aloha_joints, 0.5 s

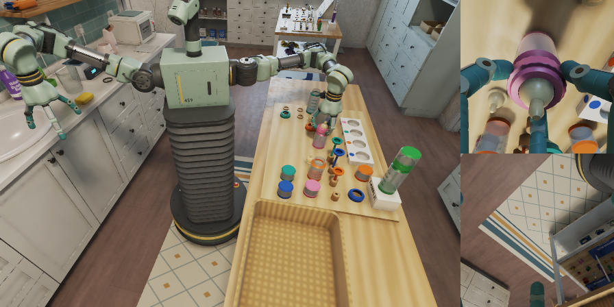R joints 6 117 11 107 -99 119 70, 320 -469 302, 0 0 -100, 0 100 0, 142, tips 0 -82 147, 71 41 147, -71 41 147. L joints 86 110 -80 120 -125 116 91, 221 550 118, 0 0 -100, -49 87 0, 51, tips 0 33 146, 29 -17 146, -30 -16 146. Torso joints 341. Base. Camera 1047 31 780, -73 8 -68, 12 99 0
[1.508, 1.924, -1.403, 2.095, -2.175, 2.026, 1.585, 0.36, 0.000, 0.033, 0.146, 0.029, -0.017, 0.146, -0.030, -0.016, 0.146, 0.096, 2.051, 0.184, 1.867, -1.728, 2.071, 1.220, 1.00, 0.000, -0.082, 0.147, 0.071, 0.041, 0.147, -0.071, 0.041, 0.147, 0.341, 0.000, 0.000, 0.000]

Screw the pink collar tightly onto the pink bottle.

[1.306, 1.938, -1.285, 2.094, -2.072, 1.885, 0.342, 0.25, 0.000, 0.012, 0.139, 0.003, -0.002, 0.133, -0.003, -0.002, 0.133, 0.094, 2.056, 0.188, 1.861, -1.724, 2.074, 1.216, 1.00, 0.000, -0.082, 0.147, 0.071, 0.041, 0.147, -0.071, 0.041, 0.147, 0.338, 0.000, 0.000, 0.000]
